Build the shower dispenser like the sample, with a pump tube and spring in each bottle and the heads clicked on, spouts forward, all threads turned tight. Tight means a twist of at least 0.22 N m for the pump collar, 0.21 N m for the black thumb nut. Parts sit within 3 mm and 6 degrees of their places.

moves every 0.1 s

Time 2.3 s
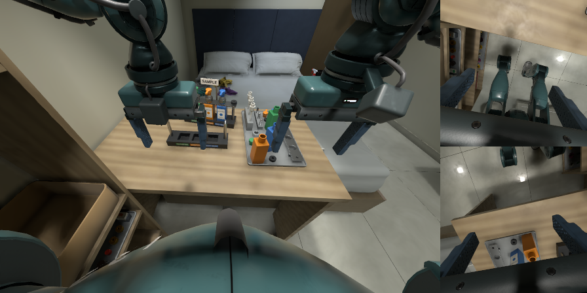C546 R543553299501600500400501506110e613511278 L476558307500600500600500494110e414476273 E503545

hold
B500499503
B500496510
B501493521
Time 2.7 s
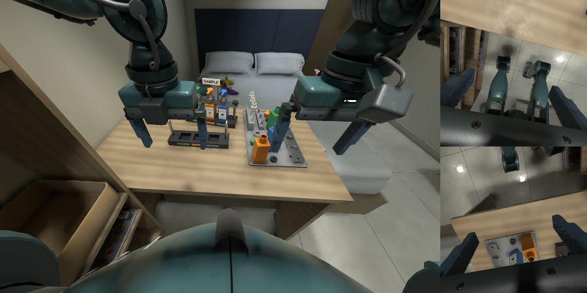C546 R543553299501600500400501506110e613511277 L476558307500600500600500494110e414476273 E503545

B502489532
B502485543
B503482551
B503479559
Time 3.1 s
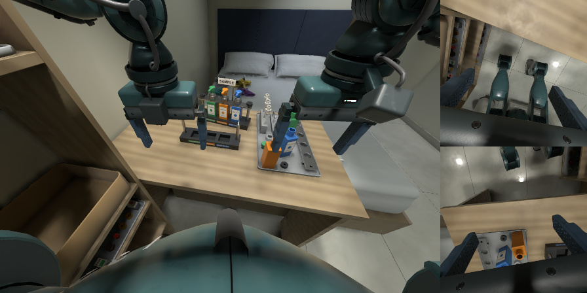C546 R543553299501600500400501506110e613511276 L476558307500600500600500494110e414476275 E503545

B504477566
B504475573
B505473577
B505472579
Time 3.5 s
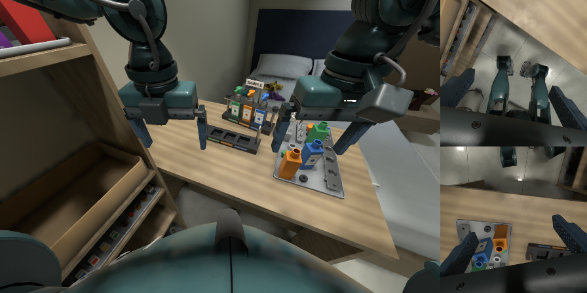C546 R543553299501600500400501506110e613511274 L476558307500600500600500494110e414476275 E503545

B505472580
B505473580
B505473580
B505474577
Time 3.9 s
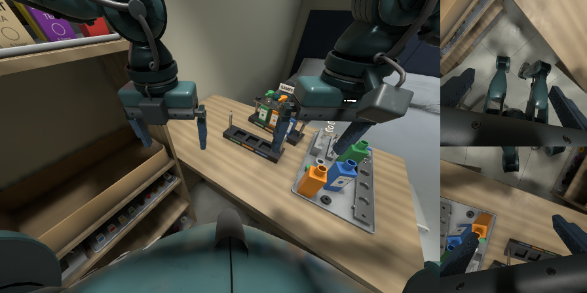C546 R543553299501600500400501506110e613511278 L476558307500600500600500494110e414476273 E503545

B504475572
B504477567
B503479559
B503482551
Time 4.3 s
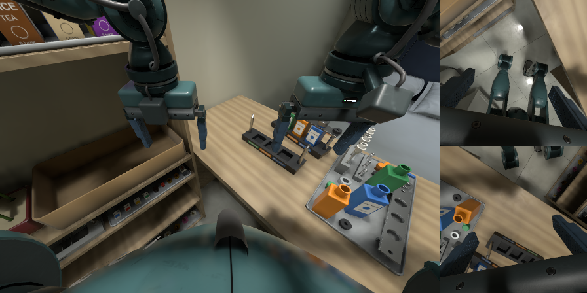C546 R543553299501600500400501506110e613511276 L476558307500600500600500494110e414476274 E503545

B502485543
B501489532
B501492522
B501496511
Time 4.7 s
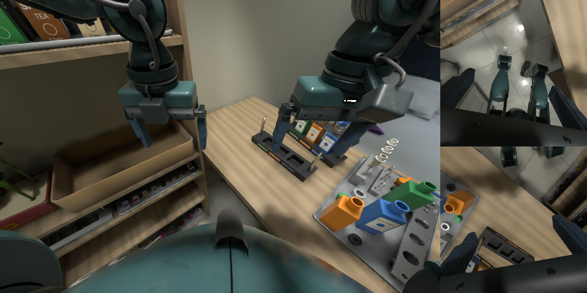C546 R543553299501600500400501506110e613511277 L476558307500600500600500494110e414476273 E503545

hold
hold
hold
hold
hold
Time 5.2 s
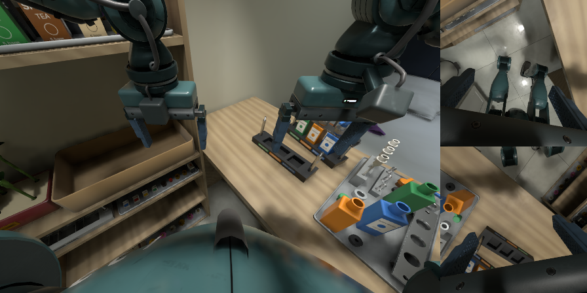C546 R543553299501600500400501506110e613511278 L476558307500600500600500494110e414476273 E503545

R500497500 L500497500
R500490500e500491500 L500490500e500491500
R500482500e500482500 L500482500e500482500
R500479500e500478500 L500478500e500478500
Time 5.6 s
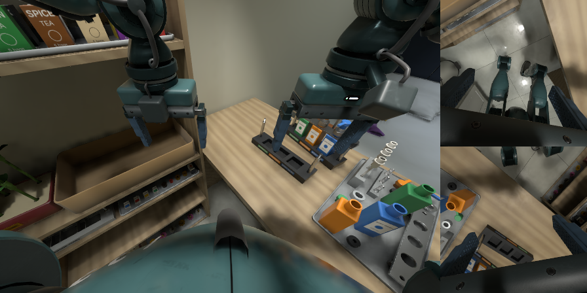C546 R543553299500600500400500506110e613511278 L476557307500600500600500494110e414476272 E503545

R500481500e500480500 L500481500e500479501
R500485500e500484500 L500486500e501483501
L500494500
hold
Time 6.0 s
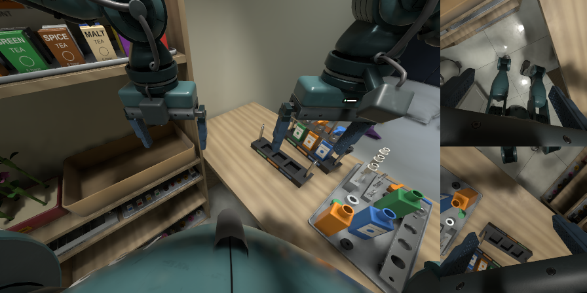C546 R543553299501600500400501506110e613511278 L476558307500600500600500494110e414476273 E503545

hold
hold
hold
E497500
E480500
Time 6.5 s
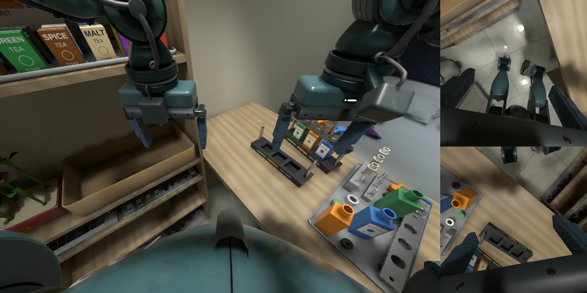C546 R543553299500600500400501505110e613511278 L476558307500600500600500494110e414476272 E503545

E450500
E416500
E387499
E372499
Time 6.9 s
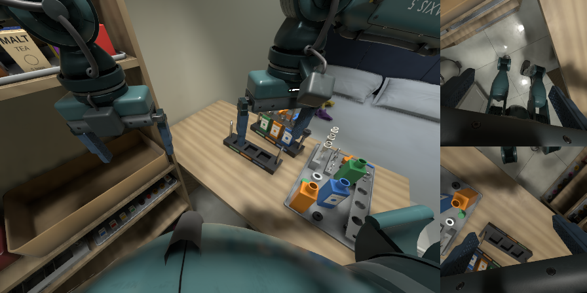C546 R521553309501600500403501477110e594511308 L455558297500600500597500523110e405476246 E486545

E374499
E392500
E424500
hold
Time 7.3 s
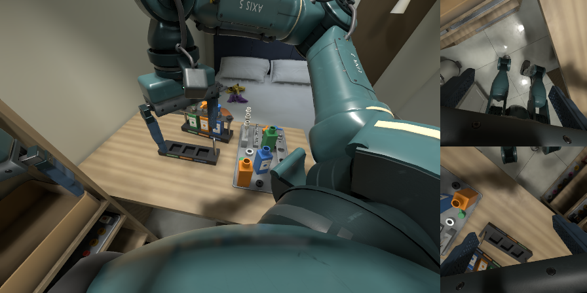C546 R485553310500600500422501437110e551511341 L430558271500600500578500563110e407476203 E461545

hold
hold
hold
hold
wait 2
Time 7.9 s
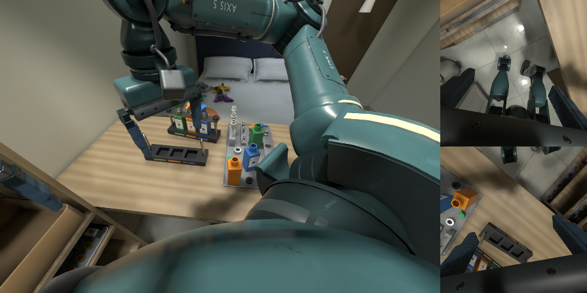C546 R477553308500600500429501430110e540511346 L426558264500600500571500570110e410476194 E455545

R505499504500499500460
R512501508500499500460
R522511516500497500460
R531521522500495500460
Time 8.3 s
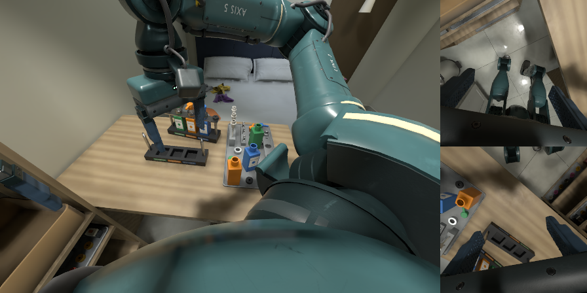C546 R482555312500600500431501428088e546514347 L426558264500600500571500570110e410476195 E455545

R535529526500493500460
R536533526500492500465e551528493
R535534525500492500500
R533534524501492500500
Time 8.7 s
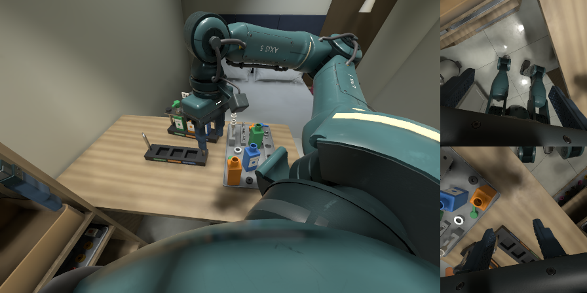C546 R497568322500600500439500421052e567527344 L426558264500600500571500570110e410476194 E455545

R533536524501492500500
R532536524500493500500
R529534521500495500500
R523531517501496500500
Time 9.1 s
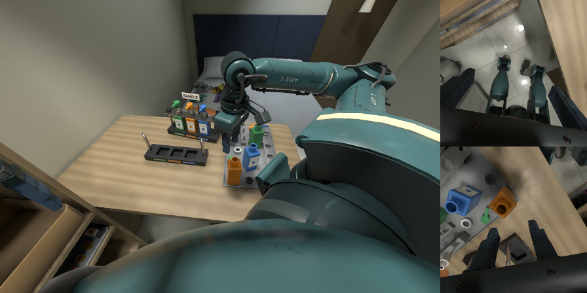C546 R511584332500600499447499415044e585537334 L426558264500600500571500570110e410476194 E455545

R514523510
R506515504
R502507501
hold
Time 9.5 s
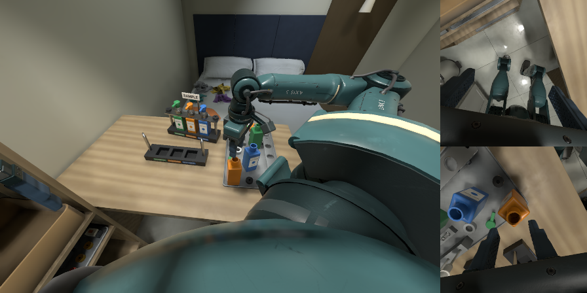C546 R515591334500600500449500414044e589539331 L426558264500600500571500570110e410476194 E455545

R500500500
hold
R500501500
R499508500
R499516500
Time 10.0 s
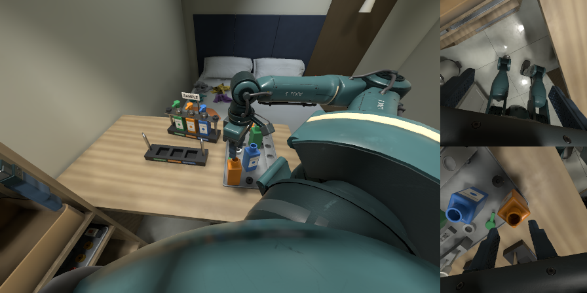C546 R515593334500600500449500414044e589539331 L426558264500600500571500570110e410476195 E455545

R499523500
R499526500
R500524500
R500519501
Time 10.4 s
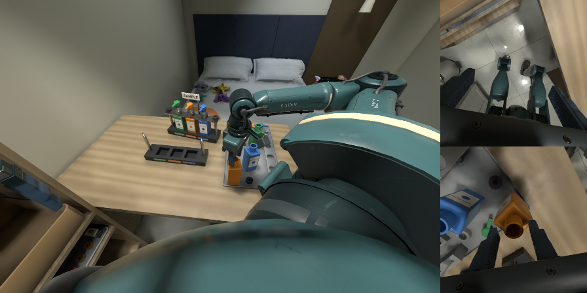C546 R515602334500600500449500414044e589540331 L426558264500600500571500570110e410476194 E455545

R500514500
R500510500
R500505500
hold
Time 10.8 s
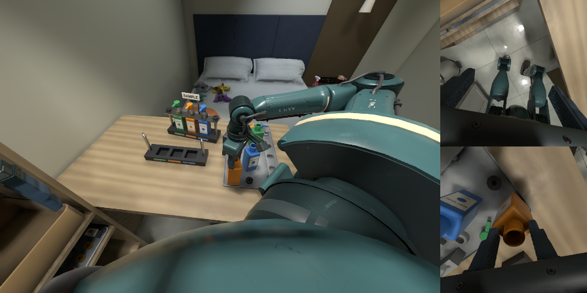C546 R515607334500600500449500414044e588540332 L426558264500600500571500570110e410476194 E455545

R500500500
hold
R500500500499500500481
hold
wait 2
